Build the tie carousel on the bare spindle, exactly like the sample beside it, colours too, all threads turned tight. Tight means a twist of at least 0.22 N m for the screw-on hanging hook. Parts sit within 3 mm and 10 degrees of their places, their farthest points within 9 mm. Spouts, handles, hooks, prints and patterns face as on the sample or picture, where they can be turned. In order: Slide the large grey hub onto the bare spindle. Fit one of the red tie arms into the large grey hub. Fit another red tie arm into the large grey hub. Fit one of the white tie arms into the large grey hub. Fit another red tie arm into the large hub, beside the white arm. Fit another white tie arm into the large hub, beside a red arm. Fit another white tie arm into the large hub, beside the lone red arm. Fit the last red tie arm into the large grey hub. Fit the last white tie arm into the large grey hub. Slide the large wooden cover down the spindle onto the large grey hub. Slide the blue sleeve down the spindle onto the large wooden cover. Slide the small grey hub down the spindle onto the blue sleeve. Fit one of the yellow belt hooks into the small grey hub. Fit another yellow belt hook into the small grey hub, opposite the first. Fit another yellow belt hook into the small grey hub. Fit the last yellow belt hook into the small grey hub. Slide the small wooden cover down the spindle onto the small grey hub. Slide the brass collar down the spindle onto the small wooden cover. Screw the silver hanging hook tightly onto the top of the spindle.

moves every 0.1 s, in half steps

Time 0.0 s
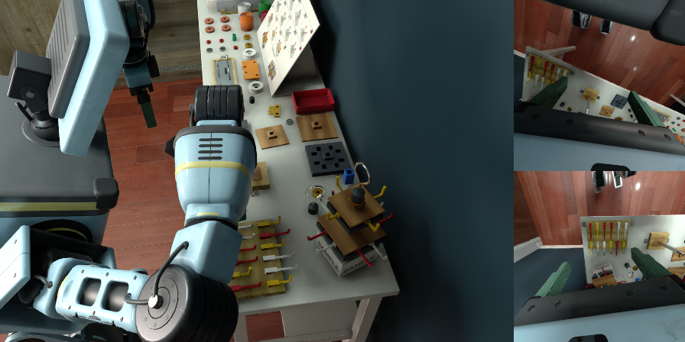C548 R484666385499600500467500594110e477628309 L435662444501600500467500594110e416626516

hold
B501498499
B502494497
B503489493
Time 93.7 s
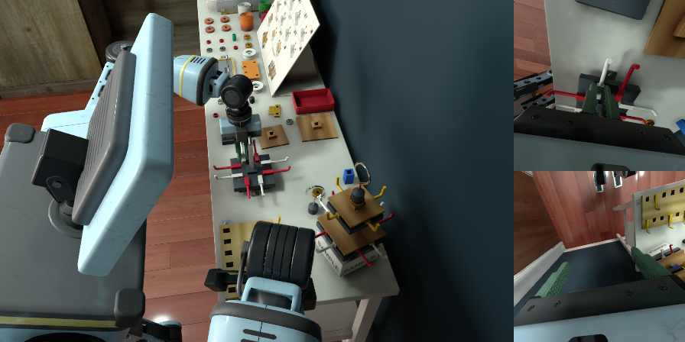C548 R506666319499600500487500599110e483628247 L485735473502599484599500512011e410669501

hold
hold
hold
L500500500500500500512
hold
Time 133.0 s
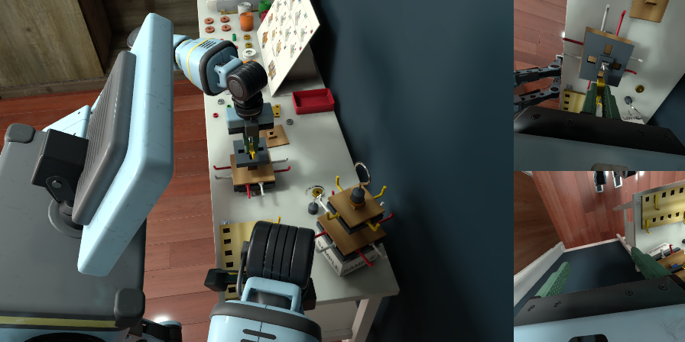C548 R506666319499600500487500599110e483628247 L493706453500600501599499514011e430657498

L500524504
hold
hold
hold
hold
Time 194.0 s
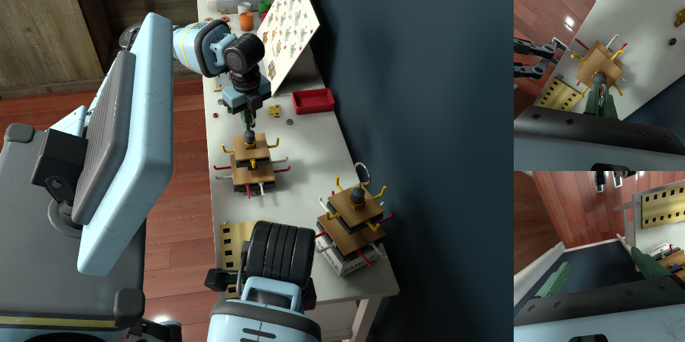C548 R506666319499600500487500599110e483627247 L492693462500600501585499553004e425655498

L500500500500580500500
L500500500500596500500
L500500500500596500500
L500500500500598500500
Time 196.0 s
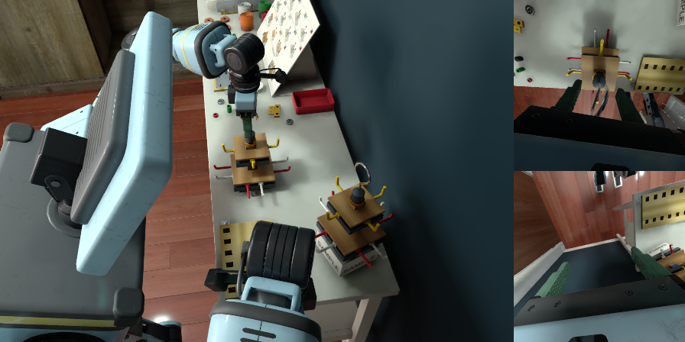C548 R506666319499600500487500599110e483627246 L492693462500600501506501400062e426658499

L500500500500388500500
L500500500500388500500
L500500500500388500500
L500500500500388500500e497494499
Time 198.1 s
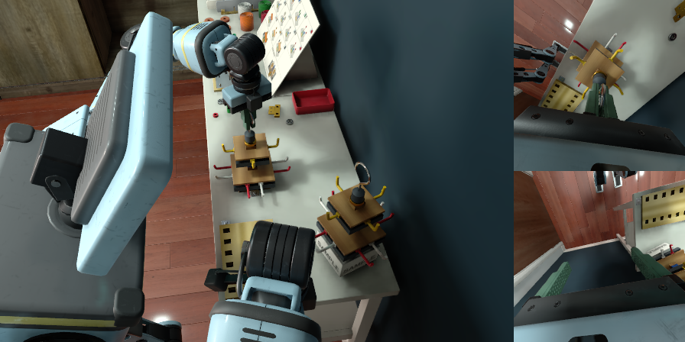C548 R506666319499600500487500599110e483627247 L492693462500600501591499541004e426656498

L500500500500610500500
L500500500500610500500e497496499
L500500500500612500500
L500500500500612500500
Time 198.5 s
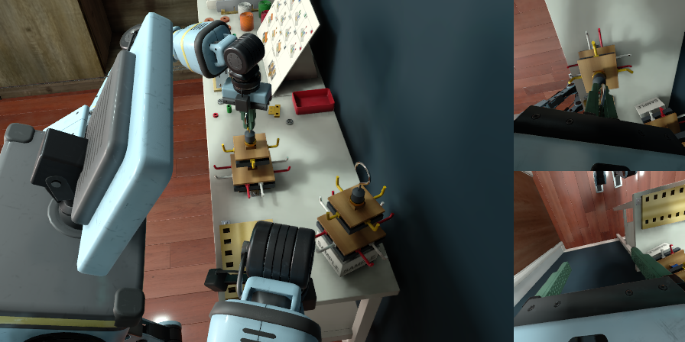C548 R506666319499600500487500599110e483627247 L492693462500600501592500461004e426656498

L500500500500612500500
L500500500500612500500
L500500500501612502500
L500500500501612502500e502498499
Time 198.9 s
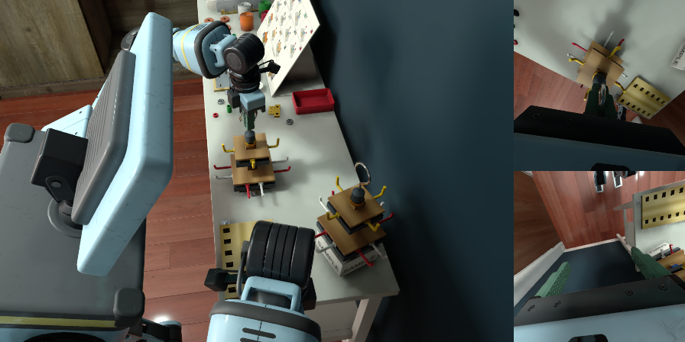C548 R506666319499600500487500599110e483627247 L492693462501600501532501405004e426658499

L500500500501612502500
L500500500500604500516
L500500500500566500500
L500500500501524502500
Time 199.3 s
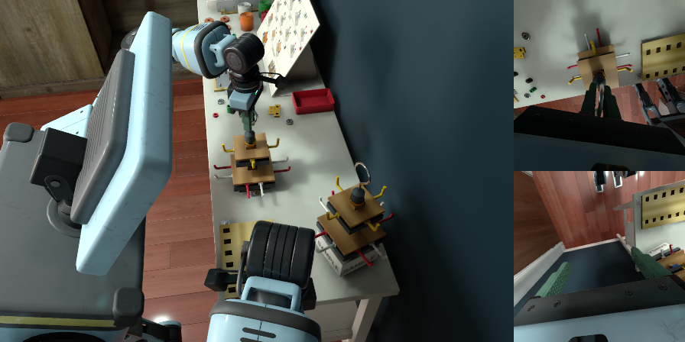C548 R506666319499600500487500599110e483627247 L492693462501600501464501407020e426658499

L500500500501504502500
L500500500500492500540
L500500500500454500540e497494499
L500500500500412500528
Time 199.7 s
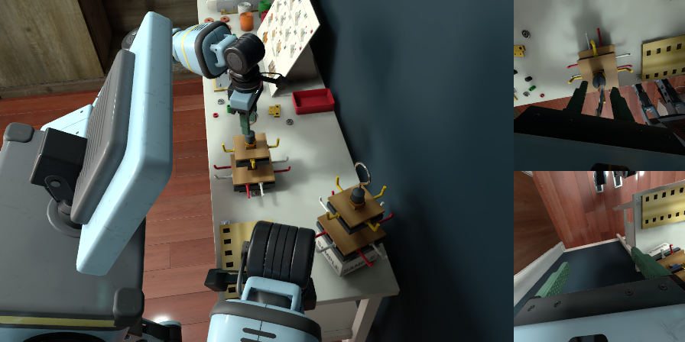C548 R506666319499600500487500599110e483627246 L492694462500600501476501403048e426658498

L500500500500392500500
L500500500500388500500
L500500500502388499500e497494499
L500500500502388499500
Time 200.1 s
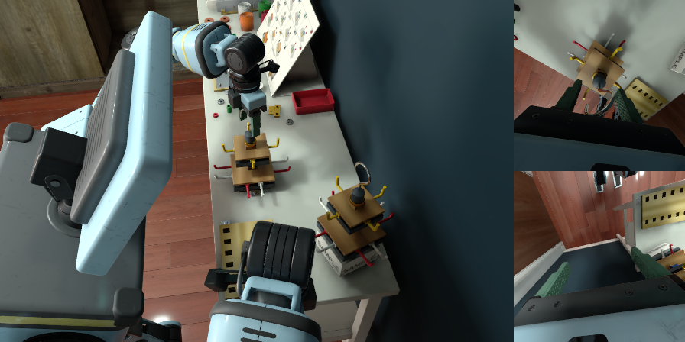C548 R506666319499600500487500599110e483627246 L492693462500600501546501411062e426657498

L500500500499388498500
L500500500499388498500
L500500500500390500500
L500500500500390500500e497494499
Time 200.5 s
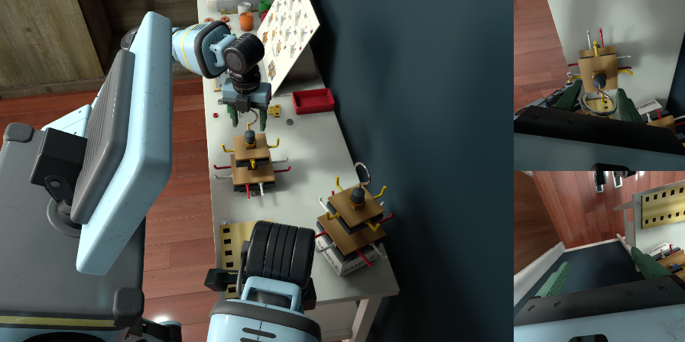C548 R506666319499600500487500599110e483627246 L492693462501600501597500475062e426657499

L500500500500388500500
L500500500500388500460
L500500500500388500460
L500500500499396498460e496496500
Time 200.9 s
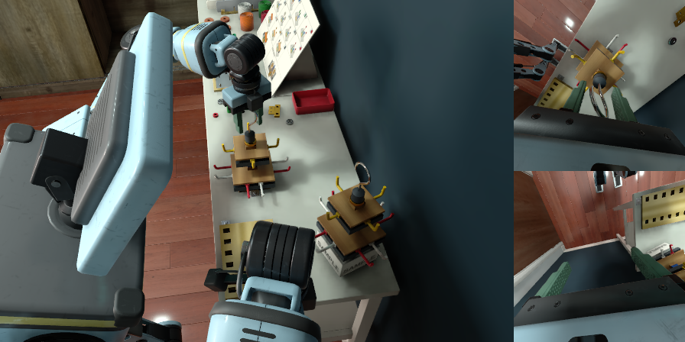C548 R506666319499600500487500599110e483627247 L492693462500600502578499563040e426657498

L500500500499436498460
L500500500500476500500
hold
hold
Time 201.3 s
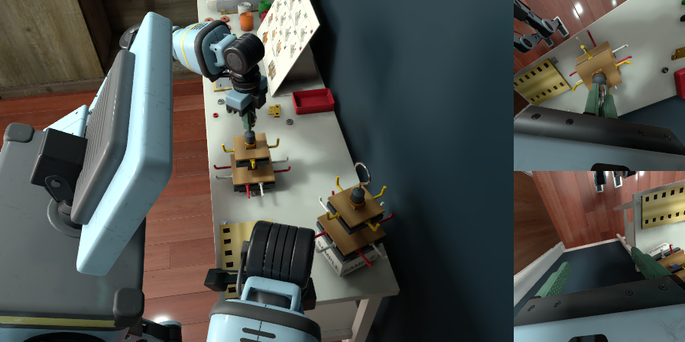C548 R506666319499600500487500599110e483627247 L492693462500600501556499583004e425656498

L500500500500548500500
L500500500500594500500
L500500500500610500500
L500500500500610500500e502500499
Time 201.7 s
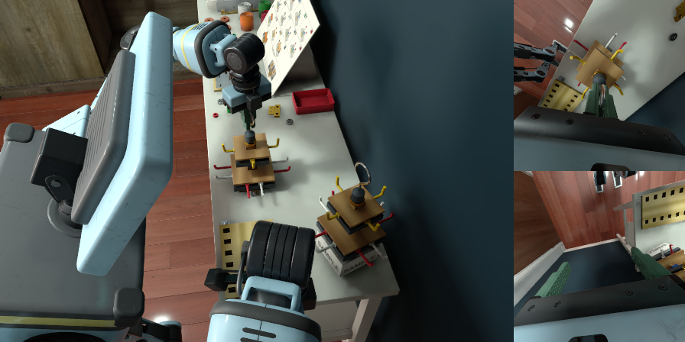C548 R506666319499600500487500599110e483627247 L492693462500600501591499542004e426657499

L500500500502612499500
L499500498502612499500
L500500500502612499500e497498499
L500500500501612502500
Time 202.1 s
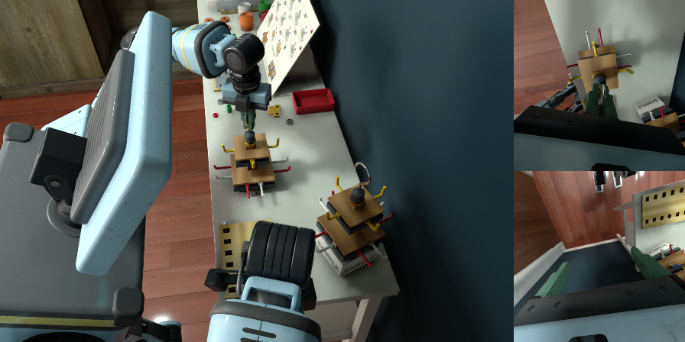C548 R506666319499600500487500599110e483627246 L492693462500600501592500461004e426657499

L500500500500612500500
L500500500502612499500
L500500500500612500500
L500500500500612500500e502500499
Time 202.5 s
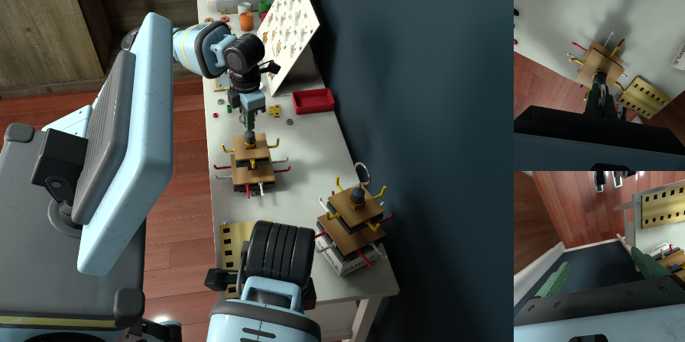C548 R506666319499600500487500599110e483627247 L492694462500600501532501405004e426658499

L500500500500612500500
L500500500502606499516
L500500500500566500500
L500500500500524500500
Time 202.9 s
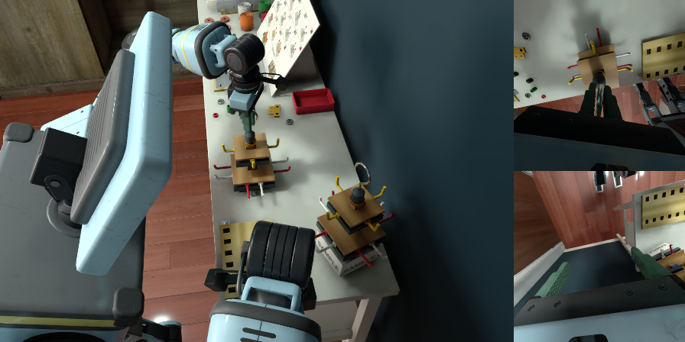C548 R506666319499600500487500599110e483627247 L492694462500600501464501407020e426658499

hold
L500500500500492500540
L500500500500452500540e495490498
L500500500500410500528
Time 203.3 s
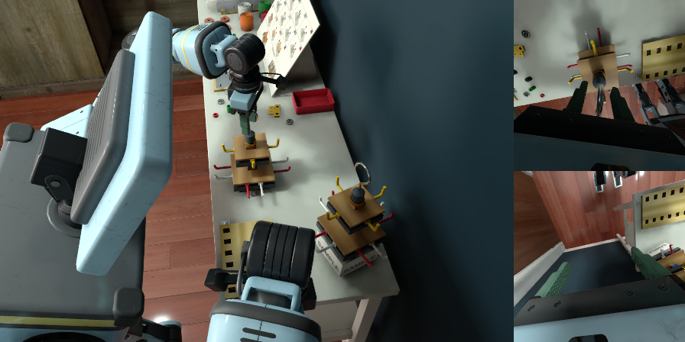C548 R506666319499600500487500599110e483627246 L492694462500600501468501405041e426657499

L500498500500392500500
L500500500500390500500
L500502500502388499500
L500500500502388499500
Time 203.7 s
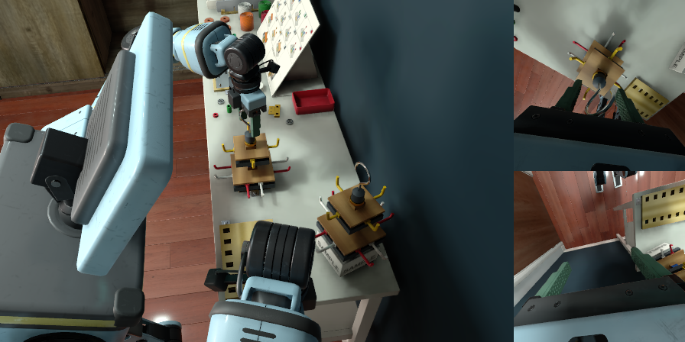C548 R506666319499600500487500599110e483627247 L492694462500600502555501416062e426657498

L500500500499388498500e497496499
L500500500499388498500
L500500500500388500500
L500500500500388500500
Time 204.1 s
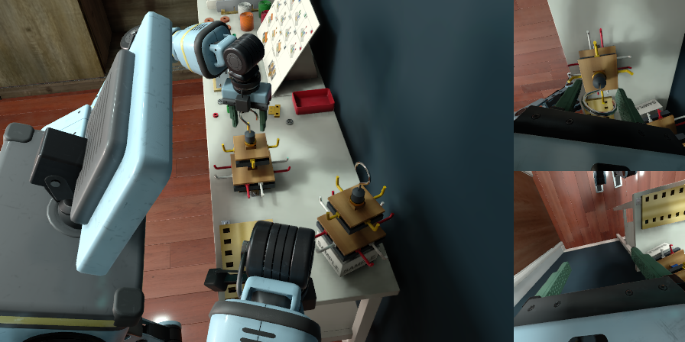C548 R506666319499600500487500599110e483627247 L492694462500600502599500484062e426657498

L500500500500388500500e497494499
L500500500500388500460
L500500500499388498460
L500500500499396498460
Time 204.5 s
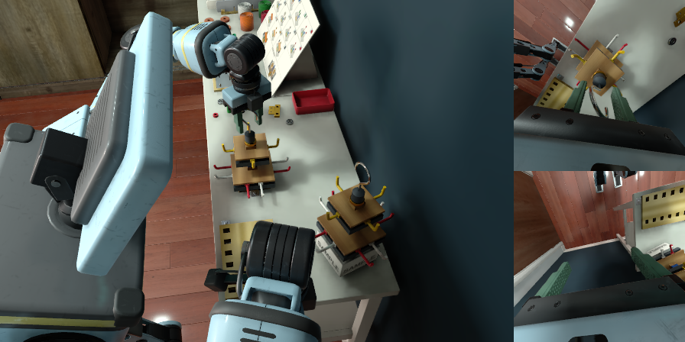C548 R506666319499600500487500599110e483627247 L492694462501600501577499563038e426657498

L500500500500436500462
L500500500500476500500
hold
hold
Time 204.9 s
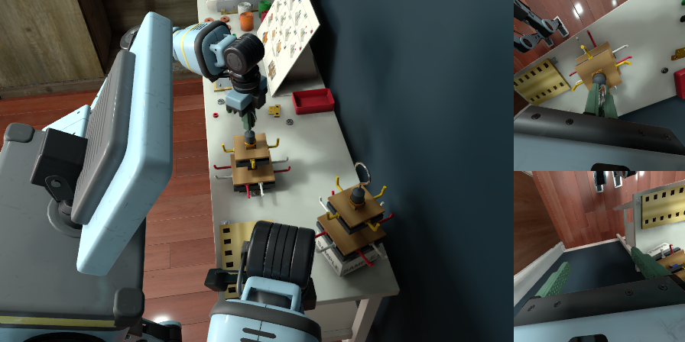C548 R506666319499600500487500599110e483627247 L491694462500600501556499583004e426657499

L500500500500548500500e499494498
L500500500500594500500
L499500498500612500500
L499500498500612500500
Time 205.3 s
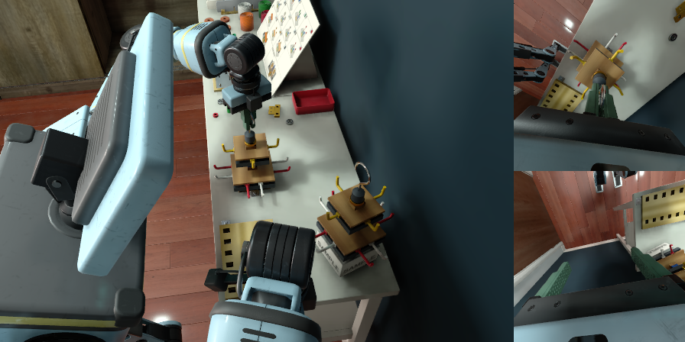C548 R506666319499600500487500599110e483627247 L492694462500600501591499542004e426657498

L500500500500612500500e502500499
L500500500500612500500
L500500500500612500500
L500500500500612500500
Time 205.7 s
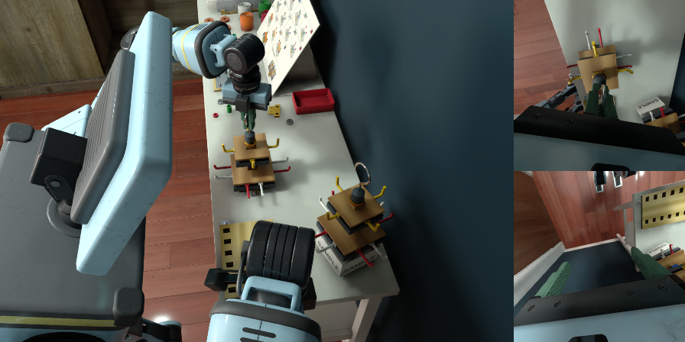C548 R506666319499600500487500599110e483627247 L492694462500600501592500460004e426657499

L500500500500612500500e501496497
L499500498500612500500
L499500498500612500500
L500500500500608500500
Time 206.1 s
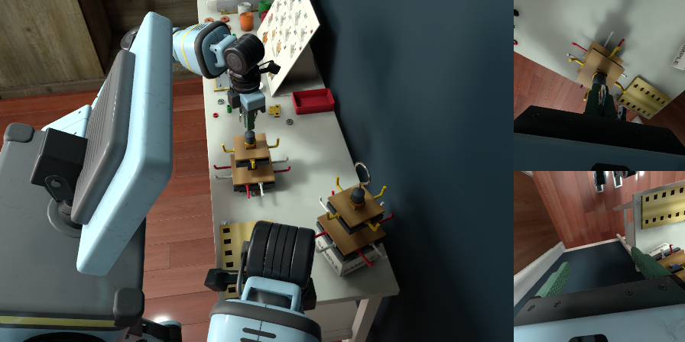C548 R506666319499600500487500599110e483627247 L492694462500600501532501405004e426657499

L500500500500580500500
L500500500500552500500
L500500500500540500500
L500500500500538500500e496496500
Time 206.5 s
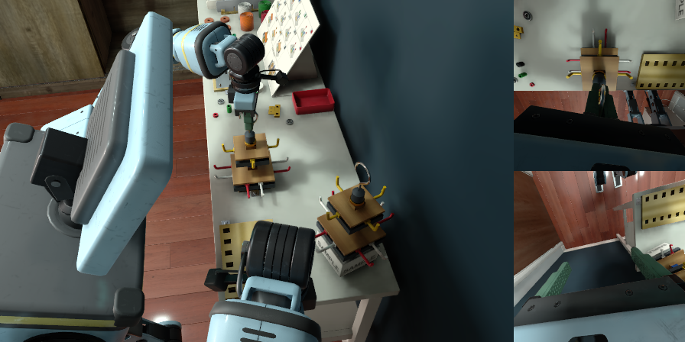C548 R506666319499600500487500599110e483627247 L492694462500600501485501401004e426658499

L500500500500536500500
L499500498502534499516
L500500500502522499500
L500500500500508500500
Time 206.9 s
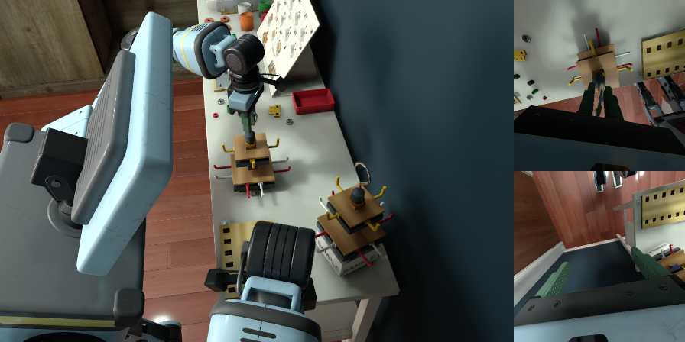C548 R506666319499600500487500599110e483627247 L492694462501600502463502407020e426658499

hold
L500500500500492500540
L500500500500452500540
L500500500500412500528
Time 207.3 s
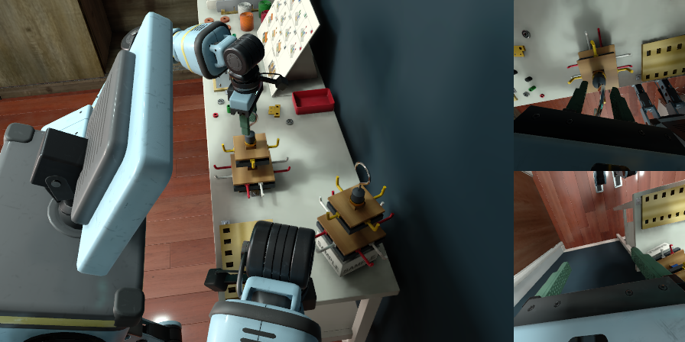C548 R506666319499600500487500599110e483627247 L492694462501600501476501403049e426658499

L500500500500392500500e496494500
L500500500500388500500
L500500500500388500500
L500502500500388500500
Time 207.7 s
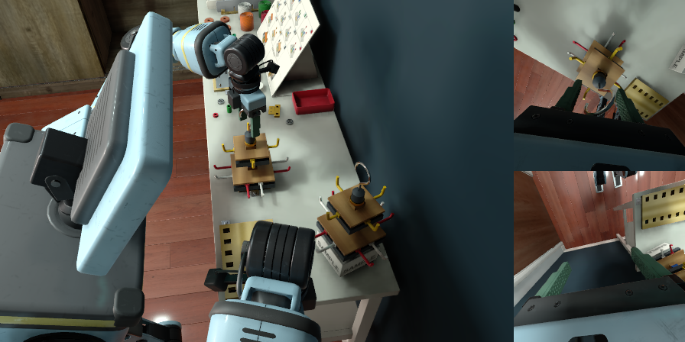C548 R506666319499600500487500599110e483627247 L491694462500600501555501416062e426657498

L500500500500388500500
L500500500500388500500e497494499
L500500500499390498500
L500498500501390497500
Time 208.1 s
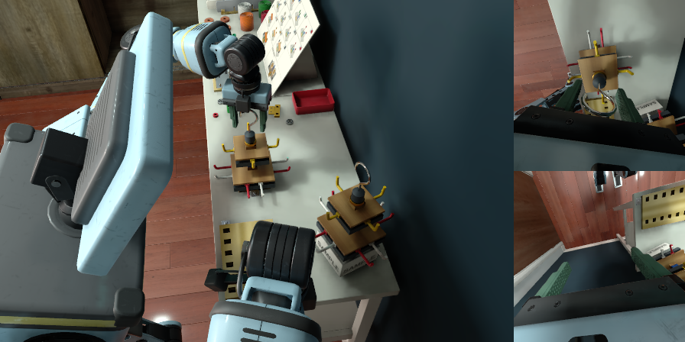C548 R506666319499600500487500599110e483627247 L492694462501600501599500484062e425657499

L500500500500388500500
L500500500500388500460
L500500500500388500460e499492498
L500500500500396500460
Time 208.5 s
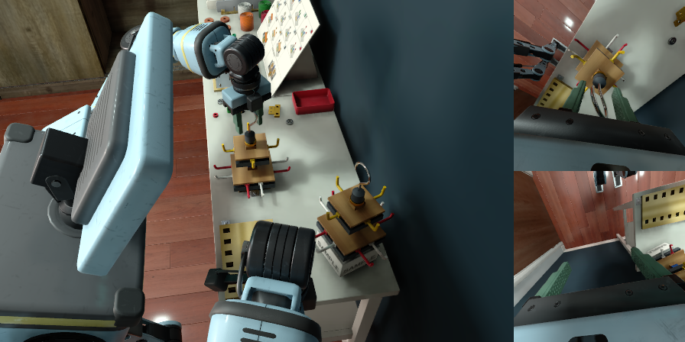C548 R506666319499600500487500599110e483627247 L491694462500600502578499563041e426656498

L500500500500434500460
hold
hold
hold
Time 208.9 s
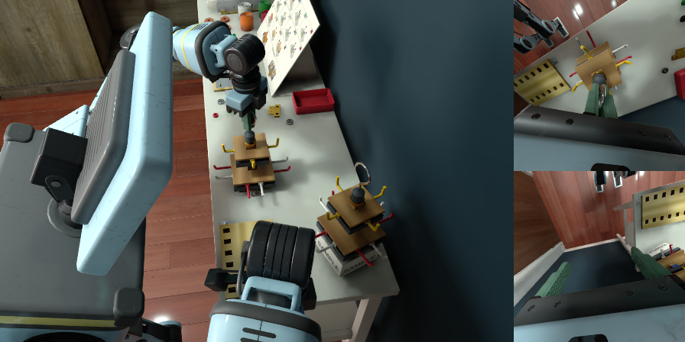C548 R506666319499600500487500599110e483627247 L491694462500600502556499583004e426656498

hold
hold
L500500500500546500500
L500500500500592500500
L500500500500610500500
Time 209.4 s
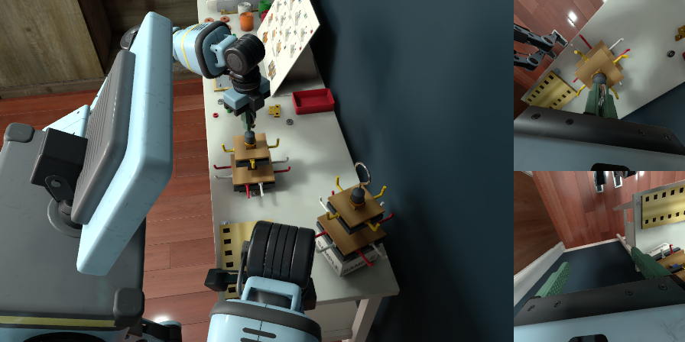C548 R506666319499600500487500599110e483627247 L492694462500600501574499567004e426657498

L500500500500612500500e497496499
L500500500500612500500
L500500500500612500500
L500500500500612500500
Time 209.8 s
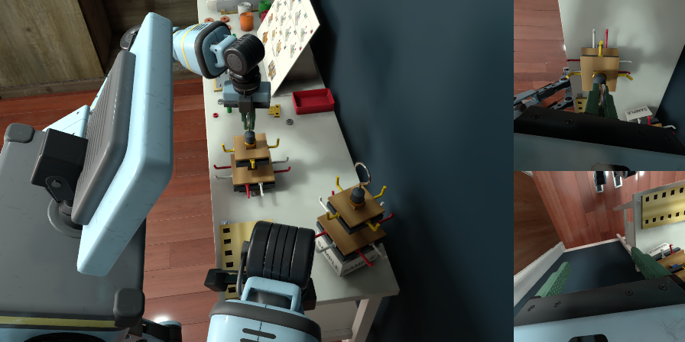C548 R506666319499600500487500599110e483627247 L492694462500600501598500480004e426657498

L500500500500612500500
L500500500500612500500e499496498
L500500500500612500500
L500500500501612502500
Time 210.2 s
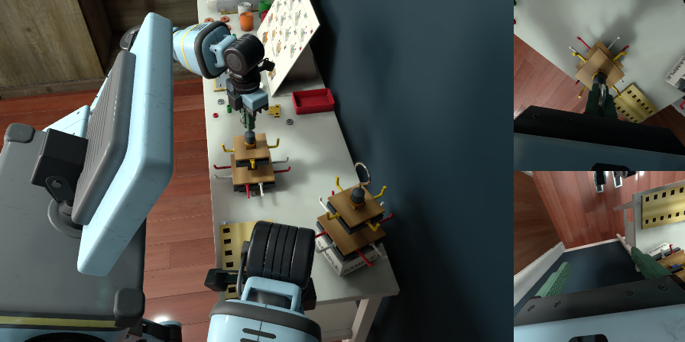C548 R506666319499600500487500599110e483627247 L492694462501600501551501414004e425657499

L500500500501612502500
L500500500501612502500
L500500500501604502516
L500500500500566500500
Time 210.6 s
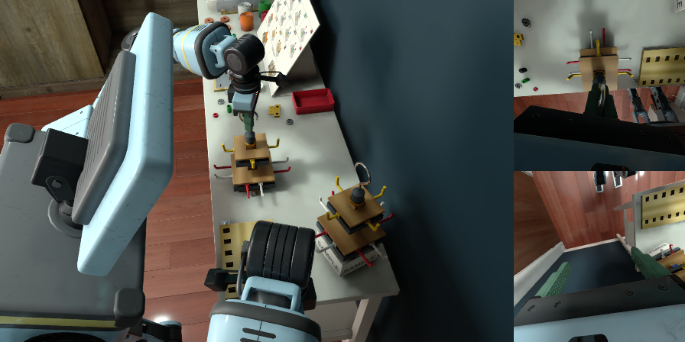C548 R506666319499600500487500599110e483627247 L492694462500600501473501404011e426658499

L500500500500524500500e497494499
hold
L500498500500492500540
L500500500500454500540
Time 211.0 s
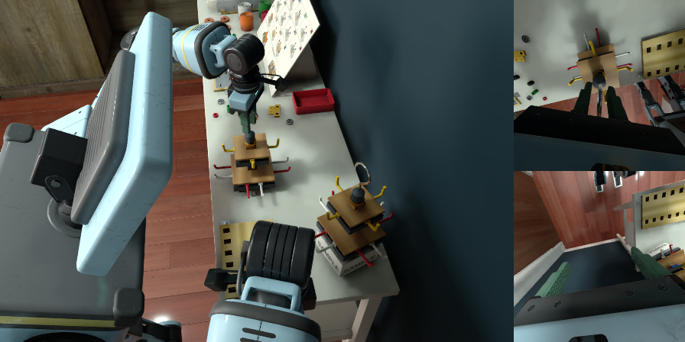C548 R506666319499600500487500599110e483627247 L492694462501600501463501407027e426658499

L500500500500412500528
L500500500500392500500
L500500500500388500500e497494499
L500500500500388500500
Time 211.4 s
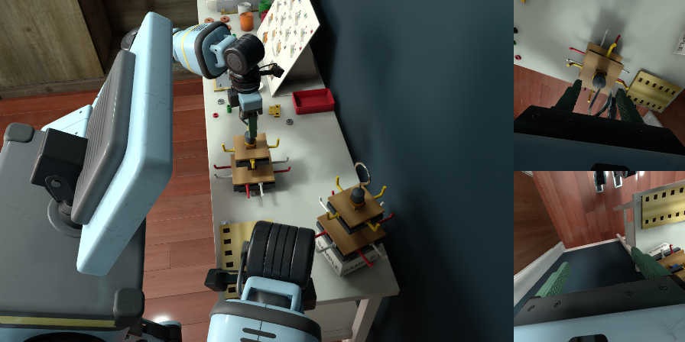C548 R506666319499600500487500599110e483627247 L492694462500600501536501407062e426657499

L499500498500388500500
L500500500500388500500
L500500500500388500500
L500500500500388500500e497494499
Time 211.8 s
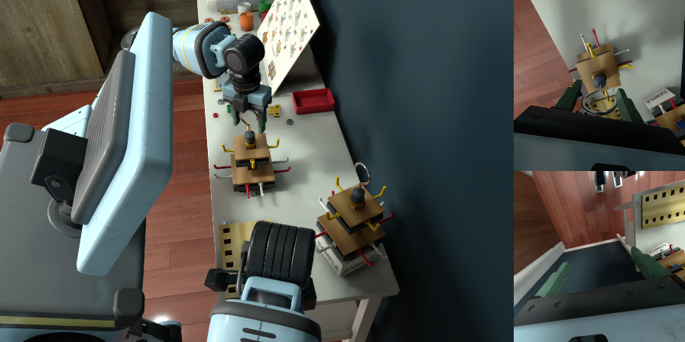C548 R506666319499600500487500599110e483627247 L492694462500600501589500455062e426657499

L500500500500388500500
L500500500500388500500
L500500500500388500460
L500500500500390500460
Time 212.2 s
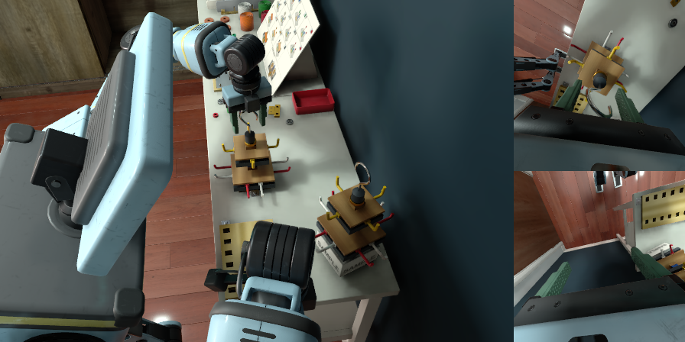C548 R506666319499600500487500599110e483627247 L492694462500600501589499546060e426657498

L500500500500396500460e496494500
L500500500500434500460
L500498500502476499469
hold
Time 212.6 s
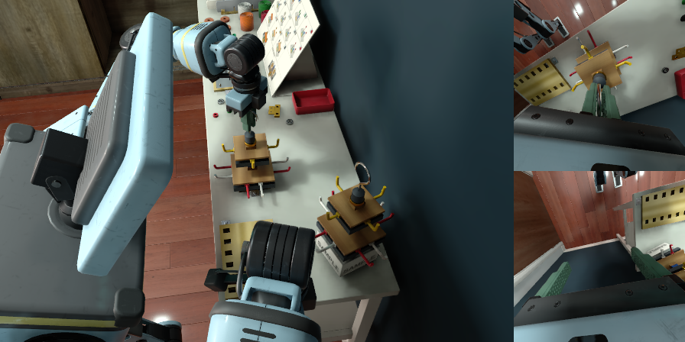C548 R506666319499600500487500599110e483627247 L491694462500600502556499583005e426656498

hold
hold
hold
L500502500500548500500
L500502500500594500500
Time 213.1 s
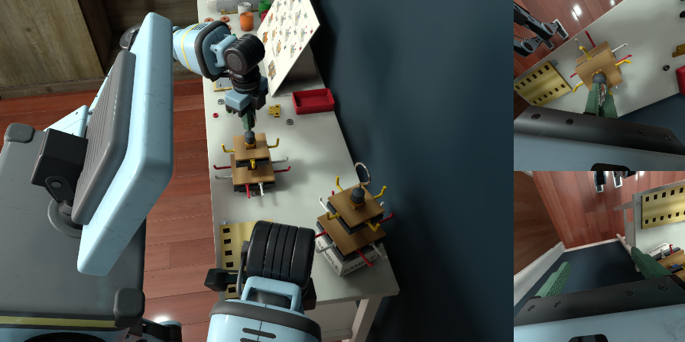C548 R506666319499600500487500599110e483627247 L491694462500600502567499575004e426656498

L500502500500610500500
L500502500500612500500e500502500
L500502500500612500500
L500502500500612500500
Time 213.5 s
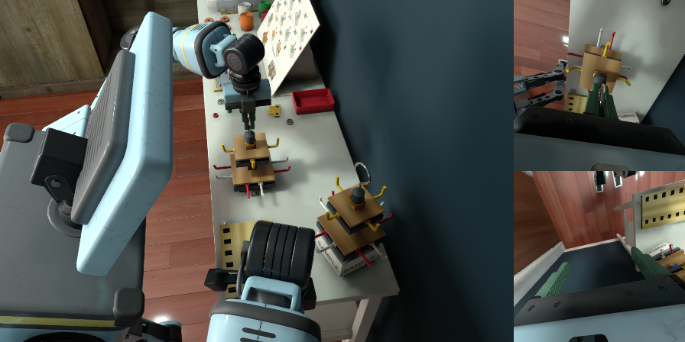C548 R506666319499600500487500599110e483627247 L491694462500600501600500501004e426657499

L500502500500612500500e499496498
L500502500500612500500
L500502500500612500500
L500500500500612500500
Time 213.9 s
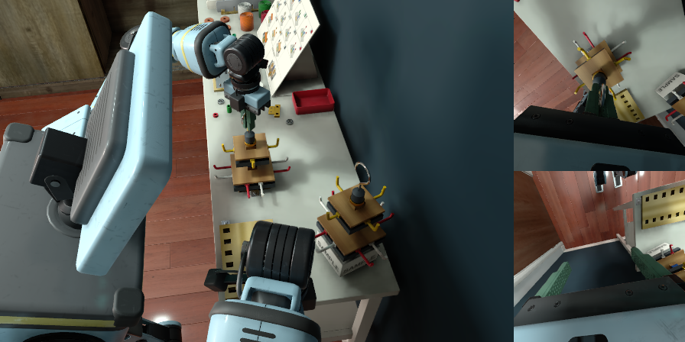C548 R506666319499600500487500599110e483627247 L491694462500600501575500434004e426657499

L500500500500612500500
L500500500500612500500
L500500500500612500500e501496497
L500500500500604500516
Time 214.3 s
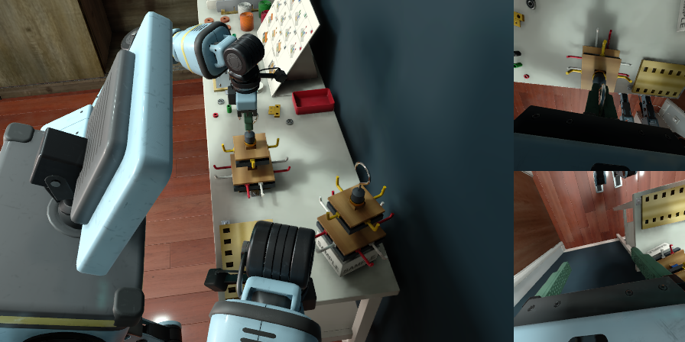C548 R506666319499600500487500599110e483627246 L491694462500600501491501400004e426658499

L501500497500566500500
L502500499500524500500
L500500500
L500500500502492499540
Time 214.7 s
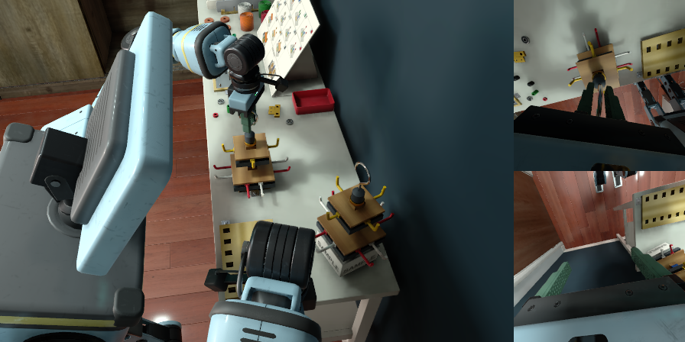C548 R506666319499600500487500599110e483627246 L492694462501600501462501407020e426658499

L500500500500454500540
L500500500500412500528
L500500500500392500500
L500500500500388500500e497494499
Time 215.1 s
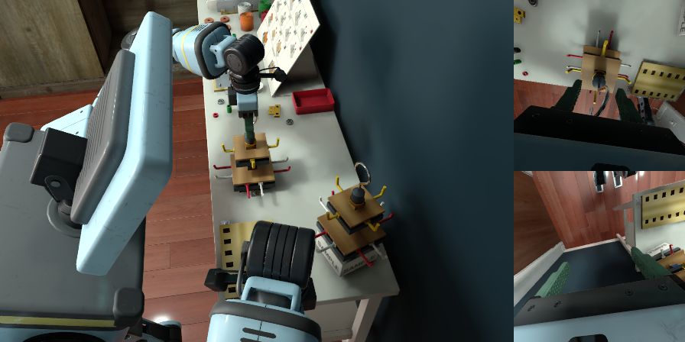C548 R506666319499600500487500599110e483627247 L492694462501600501516501401062e426658499

L500500500500388500500
L500500500500388500500
L500502500500388500500
L500500500500388500500e497496499
